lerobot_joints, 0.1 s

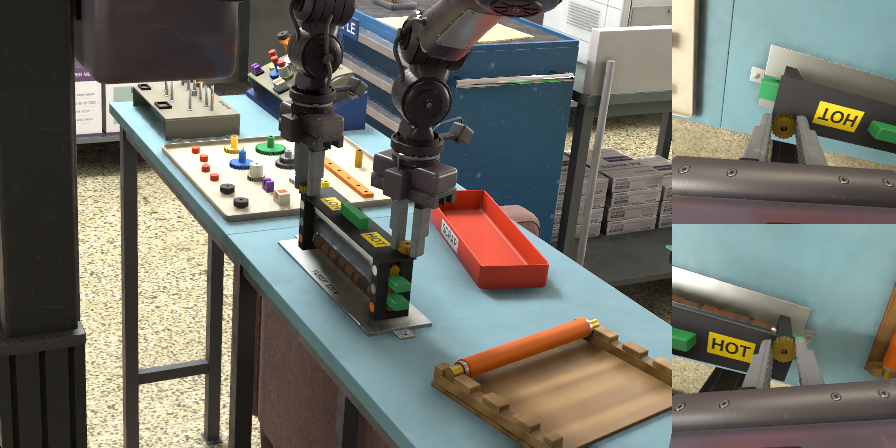R joints 93 34 -122 114 -61 -10 145, 376 -131 113, 0 0 -100, 38 -93 0, 23. L joints 105 24 -137 122 -48 -8 -171, 336 123 113, 0 0 -100, 17 -99 0, 24. Torso joints 931. Base. Camera -332 -1357 706, 41 83 -37, 91 -41 6
{"right_j1.pos": 93.1, "right_j2.pos": 34.1, "right_j3.pos": -121.6, "right_j4.pos": 114.1, "right_j5.pos": -61.2, "right_j6.pos": -9.6, "right_j7.pos": 144.7, "right_grip.pos": 21, "left_j1.pos": 105.0, "left_j2.pos": 24.1, "left_j3.pos": -137.2, "left_j4.pos": 121.9, "left_j5.pos": -47.8, "left_j6.pos": -8.1, "left_j7.pos": -171.2, "left_grip.pos": 22, "t1.pos": 931.0, "forward.pos": 0.0, "left.pos": 0.0, "turn_left.pos": 0.0}

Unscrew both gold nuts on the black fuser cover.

{"right_j1.pos": 94.1, "right_j2.pos": 33.7, "right_j3.pos": -122.7, "right_j4.pos": 114.2, "right_j5.pos": -60.4, "right_j6.pos": -9.0, "right_j7.pos": 133.6, "right_grip.pos": 0, "left_j1.pos": 103.5, "left_j2.pos": 25.3, "left_j3.pos": -135.4, "left_j4.pos": 121.7, "left_j5.pos": -49.6, "left_j6.pos": -8.7, "left_j7.pos": -160.0, "left_grip.pos": 0, "t1.pos": 930.9, "forward.pos": 0.0, "left.pos": 0.0, "turn_left.pos": 0.0}
